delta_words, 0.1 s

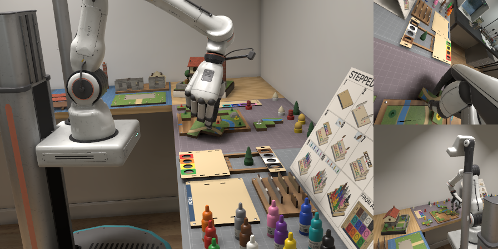R 59 411 1318, -2 93 35, -40 31 -86, 7, tips 21 46 177, 22 86 178, 9 62 106, -14 57 94, -30 55 84. Base. Camera 464, -2 30 95, 100 5 0

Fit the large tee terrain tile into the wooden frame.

R down 6 away 1 close 1t500500500i500501500m500500500r500500500l500500500 B500500500
